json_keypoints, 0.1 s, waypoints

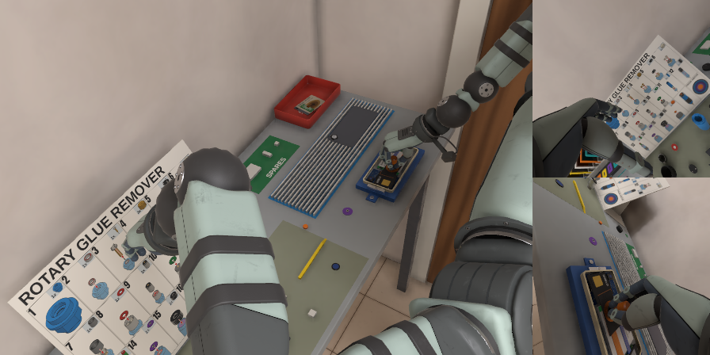R 364 -309 36, 12 -6 -99, 90 42 9, 0, tips 13 32 104, 20 43 105, 5 44 105, -9 36 48. L 467 293 332, 0 0 -100, -100 0 0, 81, tips 13 10 103, 18 -89 104, 3 -89 105, -11 -90 102. Base. Camera 90 513 879, 45 -54 -71, -83 -54 -11
{"right": {"points": [348.9, -301.8, 154.8, 354.6, -313.3, 35.1, 372.7, -305.0, 36.8], "thumb": [13.1, 32.0, 103.8], "index": [19.9, 42.9, 105.3], "middle": [5.3, 43.8, 104.6], "ring": [-8.5, 35.7, 48.2]}, "left": {"points": [467.2, 292.5, 452.0, 416.8, 292.7, 332.1, 517.4, 292.7, 332.0], "thumb": [12.6, 10.3, 103.3], "index": [17.7, -89.0, 104.3], "middle": [3.4, -89.5, 105.3], "ring": [-10.6, -90.1, 102.1]}, "base": [0.0, 0.0, 0.000]}

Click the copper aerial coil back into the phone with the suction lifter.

{"right": {"points": [346.7, -303.8, 145.9, 352.4, -315.3, 26.2, 370.6, -307.1, 28.0], "thumb": [13.0, 41.7, 100.8], "index": [18.7, 38.0, 103.4], "middle": [5.0, 40.1, 102.9], "ring": [-8.5, 35.3, 48.5]}, "left": {"points": [468.0, 293.1, 450.7, 417.6, 293.3, 330.8, 518.2, 293.3, 330.6]}, "base": [-0.6, 0.5, 0.001]}
